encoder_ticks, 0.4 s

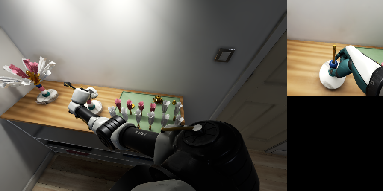R joints 48 -9 34 -43 -50 104, 725 -194 947, 49 21 -85, 36 -93 -2, 19, tips 15 23 124, 15 70 125, 6 45 64, -10 42 57, -21 41 52. Torso joints 447. Base. Head -46 46. Camera 50 -60 1551, 48 -50 -72, -72 -70 0
2592,1951,2435,1555,1483,3226,19,15,23,124,15,70,125,6,45,64,-10,42,57,-21,41,52,447,0,0,2048,1528,2569

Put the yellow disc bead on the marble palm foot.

2525,1962,2621,1642,1414,3077,36,15,12,124,15,82,125,6,43,72,-10,40,63,-22,39,57,447,0,0,2048,1529,2569
